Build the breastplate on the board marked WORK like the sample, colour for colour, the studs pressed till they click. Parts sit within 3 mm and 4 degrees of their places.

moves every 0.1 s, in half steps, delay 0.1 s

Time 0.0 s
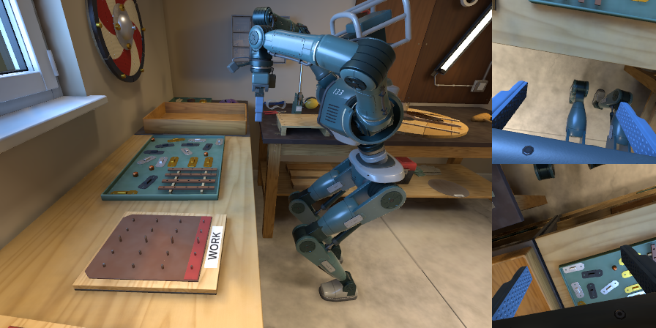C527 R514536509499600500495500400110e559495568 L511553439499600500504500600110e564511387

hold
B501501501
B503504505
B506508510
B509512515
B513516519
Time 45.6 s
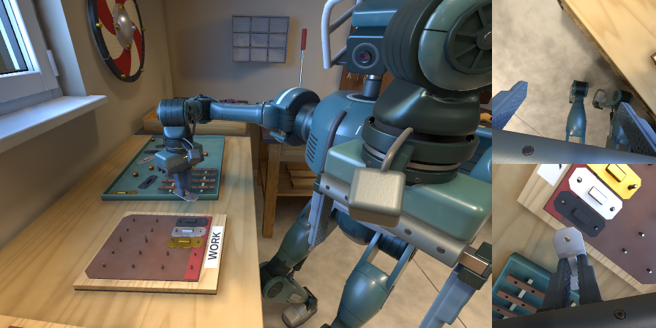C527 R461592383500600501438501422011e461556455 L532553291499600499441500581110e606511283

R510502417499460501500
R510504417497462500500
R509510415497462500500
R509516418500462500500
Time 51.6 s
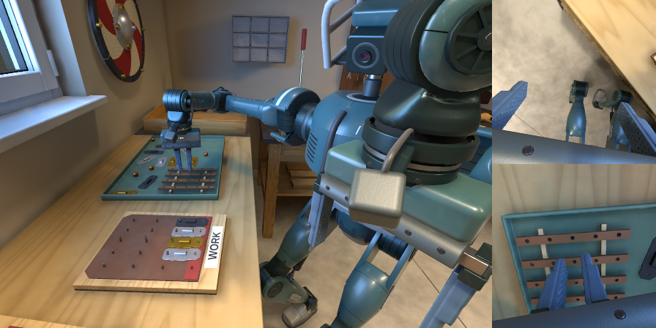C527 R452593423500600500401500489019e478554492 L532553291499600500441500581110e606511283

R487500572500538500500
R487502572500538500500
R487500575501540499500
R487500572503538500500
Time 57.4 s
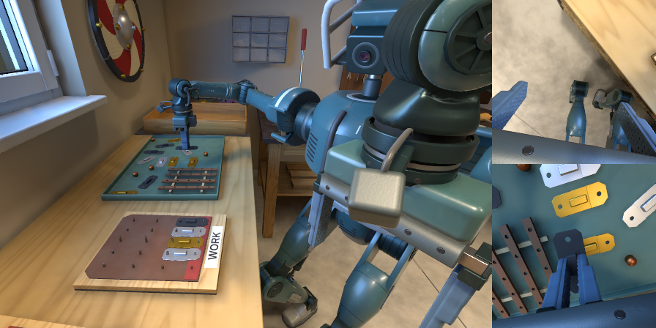C527 R445592458500600501502499600011e500550509 L532553291499600499441500581110e606511283

R518500385
R520500387
R520500387
R518500385e428510428
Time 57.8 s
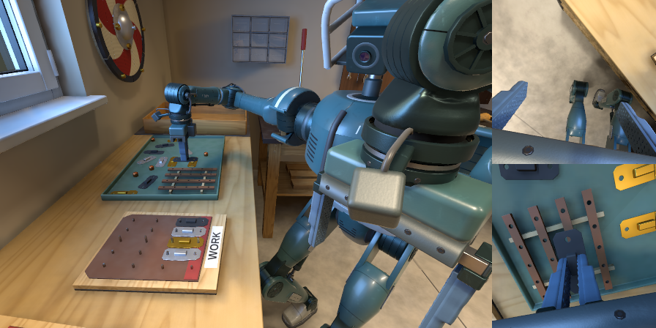C527 R449592434500600500502500600011e486553500 L532553291499600499441500581110e606511283

R517500387e429506421
R517500387e435504412
R518500385
R518500385
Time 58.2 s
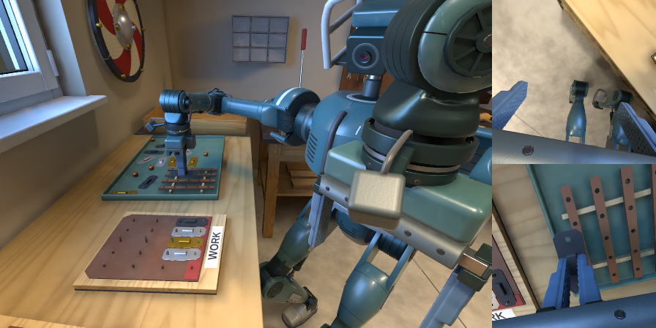C527 R453592410500600500502500600011e472555483 L532553291499600500441500581110e606511283

R518500385
R518500385
R518500388500500500500
R517500387
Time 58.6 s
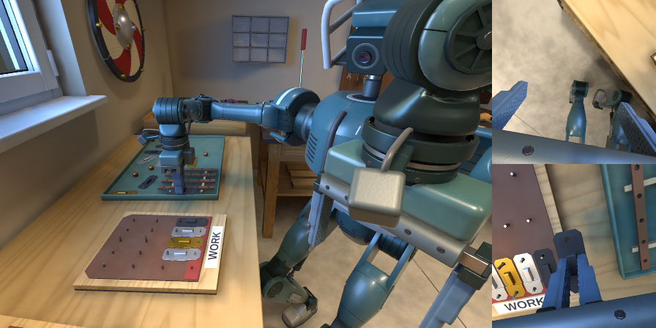C527 R458592382500600500502500600011e461556455 L532553291499600499441500581110e606511284

R518500385e487482391
R518502385e499472394
R517504387e506480395
R518512388e514494395
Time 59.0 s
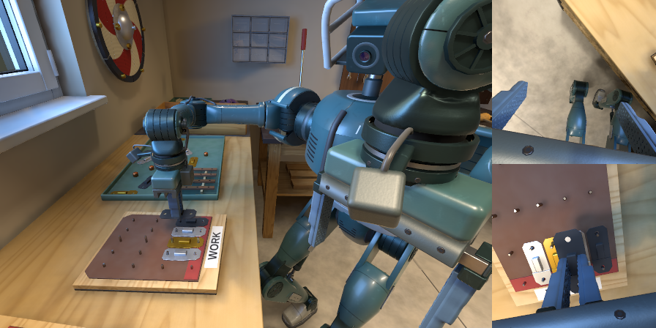C527 R461593361500600501502499600011e460553437 L532553291499600499441500581110e606511283

R517526395e520504401
R514536410
R509540438
R503540469
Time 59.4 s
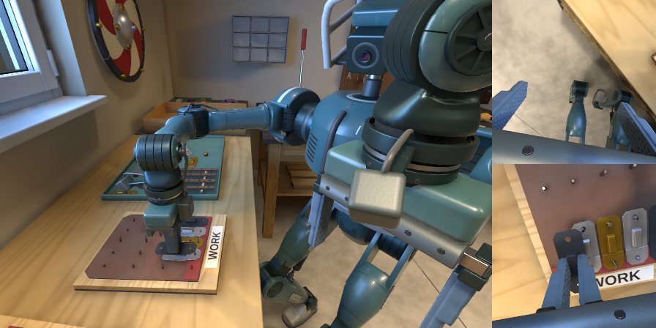C527 R465598340500600501502499600011e464553416 L532553291499600500441500581110e606511283

R500526489
hold
hold
hold
hold
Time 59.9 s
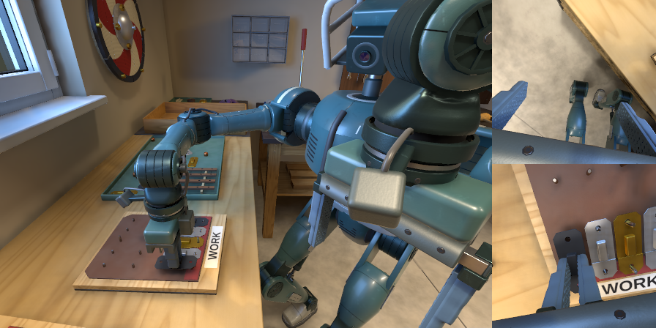C527 R465603338500600500502500600011e465556412 L532553291499600499441500581110e606511283

hold
R501506501500502500500
R501510501
R500514503
R500514500
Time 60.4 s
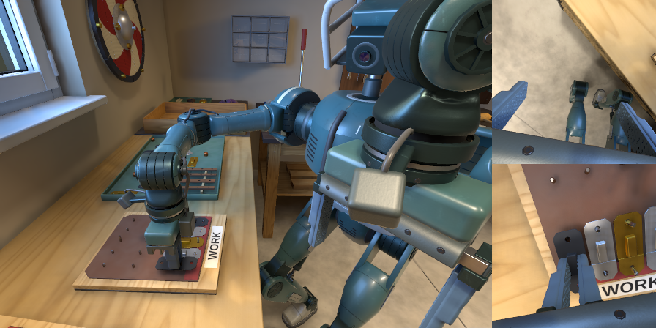C527 R465604338500600500503500600011e465556413 L532553291499600500441500581110e606511283

R500514500
R500514500
R500510500
R500506500
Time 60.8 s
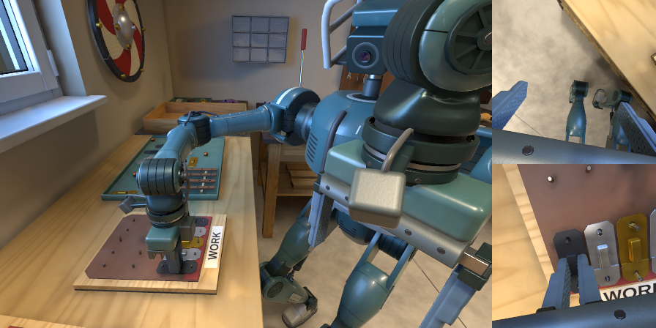C527 R465607338500600500503500600011e465558413 L532553291499600500441500581110e606511283

hold
hold
R500500500500500500510
R500500500500500500508
hold
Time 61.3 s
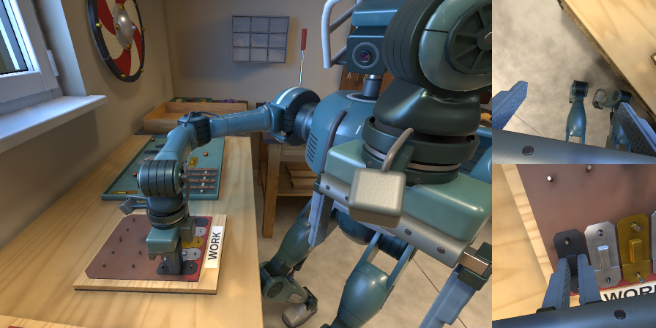C527 R465607338500600500503500600012e465558413 L532553291499600499441500581110e606511283

hold
hold
R500492500
R500482500
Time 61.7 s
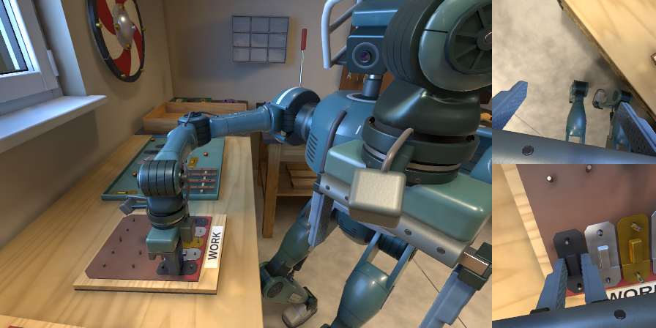C527 R465607338500600500503500600019e465558413 L532553291499600500441500581110e606511283

R500468500
R499460504500502500500
R496454524500506500500
R490454552500512500500
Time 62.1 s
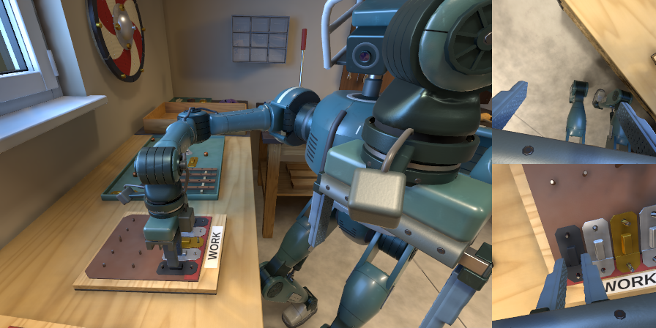C527 R465599340500600500505500600019e464554414 L532553291499600500441500581110e606511283

R484464581500516500500
R482478600501518499500
R480490607501520499500
R480496610501520499500
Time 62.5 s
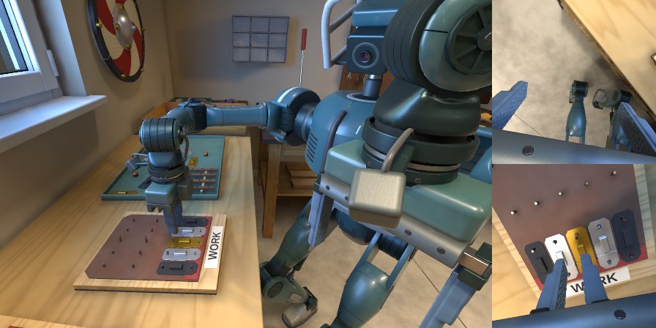C527 R462594357500600500515500599019e461553427 L532553291499600500441500581110e606511283

R480500610501520499500
R482500609501520499500
R482500609500520500500
R480500610500518500500
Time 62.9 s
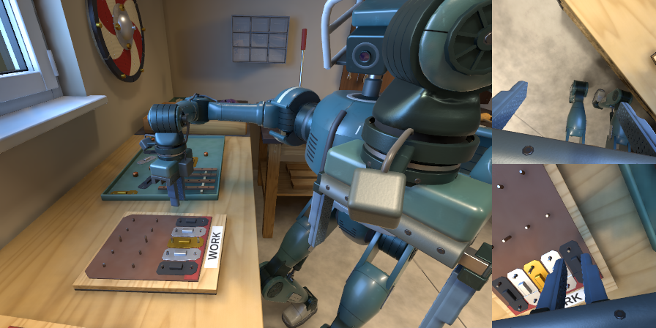C527 R457593380500600500530500595019e460554450 L532553291499600500441500581110e606511283

R479500609501518499500
R480500607501520499500
R480500607501520499500
R480500610501520501500
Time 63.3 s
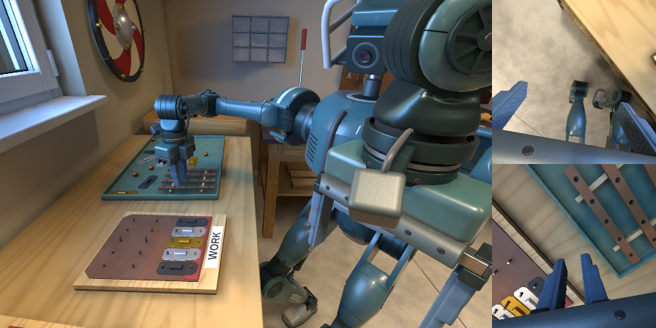C527 R453593403500600499543500590019e466554472 L532553291499600500441500581110e606511283

R479500609501520501500
R480500607500518500500
R479500609501518499500
R479500609501520499500
